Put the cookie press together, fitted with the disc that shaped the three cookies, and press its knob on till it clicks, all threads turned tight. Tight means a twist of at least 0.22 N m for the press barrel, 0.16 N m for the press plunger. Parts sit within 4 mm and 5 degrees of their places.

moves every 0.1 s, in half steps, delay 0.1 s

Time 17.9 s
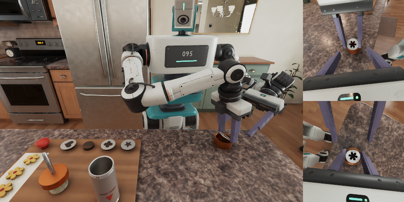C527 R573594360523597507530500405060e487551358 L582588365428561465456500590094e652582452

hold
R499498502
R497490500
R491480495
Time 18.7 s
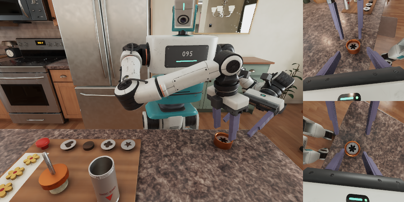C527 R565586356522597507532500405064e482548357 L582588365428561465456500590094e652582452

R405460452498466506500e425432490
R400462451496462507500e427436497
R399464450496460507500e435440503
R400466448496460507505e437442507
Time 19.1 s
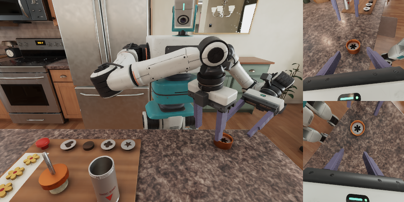C527 R544577345516598510556499417069e466536355 L582588365428560465456500590094e652582452

R400466448496460507500e442440514
R399468447495460506503e448446516
R399468447493460505500e451452519
R399470447493458505500e454458521
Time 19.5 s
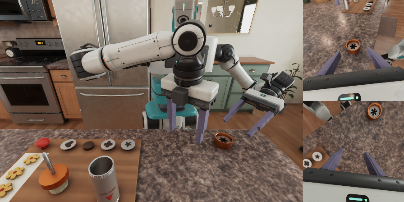C527 R522570333509599510578499438077e452524358 L582588365428561465456500590094e652582452

R399472447493458505500e458462522
R401472447493460505503e464470522
R400472445493460505500e469470521
R400476445492460504500e469474521
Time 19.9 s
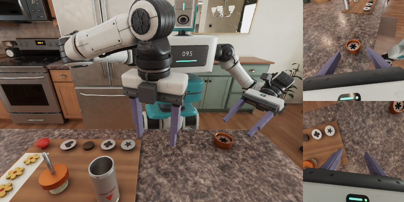C527 R499564322503600507594499465080e442516363 L582588365428561465456500590094e652582452

R400480445493460502500e471488520
R403486448493460502500e478496513
R418500455493466502500
R437512463493472502500
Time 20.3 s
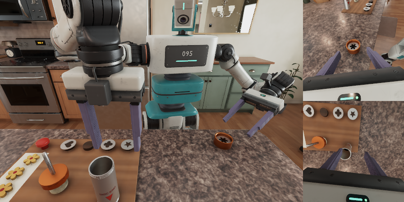C527 R477560310501600503600499494080e436512367 L582588365428561465456500590094e652582452

R464520478496480502500
R486520491496488502500
R497512497
R500504500
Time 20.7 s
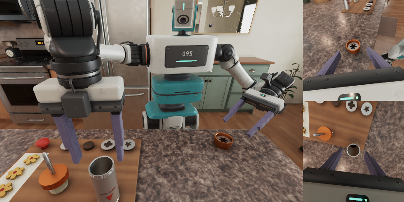C527 R470564306500600500600500507080e433514369 L582588365428561465456500590094e652582452

hold
hold
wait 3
R502502501
hold
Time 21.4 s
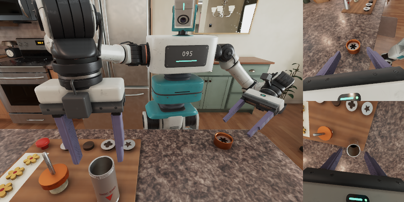C527 R471564306500600500600500507080e433515369 L582588365429561465456500590094e652582452

R500500500
hold
L498500499
L493506496
R500502500 L482514490
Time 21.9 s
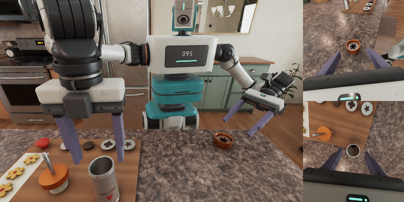C527 R471564306500600500600500507080e433515369 L582588365429561465456500590094e652582452

R500512500 L466526482
R500526500 L452538476
R498542499 L448538475
R499550502501500498465 L454534477e467528477
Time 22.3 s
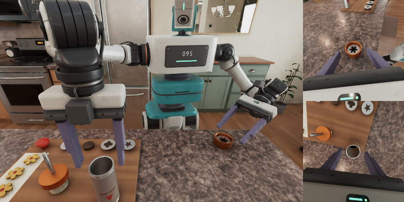C527 R471568306500600499600500507080e433516369 L574595361428561465456500590094e648585448

R499544502 L466524482
R500530500500500500460 L476514488500498500460
R500514500499500502460 L488506495500498500460
R500506500500500500460 L497502500498500499460
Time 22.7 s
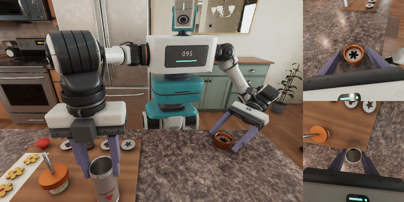C527 R471576306500600500600500507054e431520369 L567599357429561465455500589094e642590444

R500506500500500500490
R500506500500500500490 L500500500500500500460
R500506500500500500490 L501500498502500501490
R500504500 L501500498500500500490
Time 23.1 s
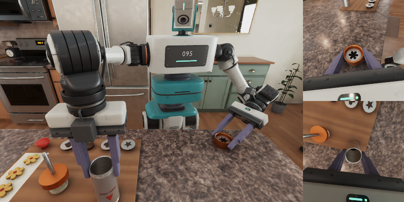C527 R471576306500600500600500507054e431520369 L567599358429560464456500590065e642590444

R502494501 L501500498500500500490
R509482505
R530468514500498500500 L500500500
R555464528500492500500
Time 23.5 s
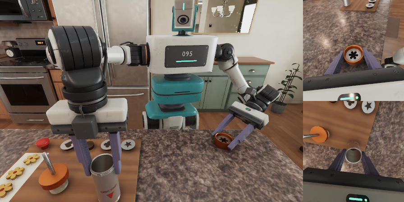C527 R472573307500600500600500507054e431519369 L567599357429561465456500590065e642590444

R579468542500484500500
R597476552500476500500
R604482556500470500500e537480481
R606486557503468500500
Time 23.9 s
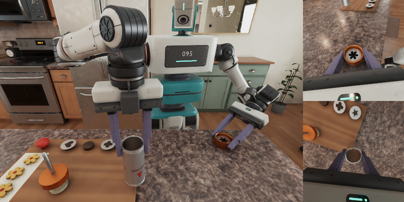C527 R491567317500600499598500521054e435516367 L567599357429560465456500590065e642590444

R606490557501468498500
R607494556501468498500
R607496556501468498500
R606496557500468500500
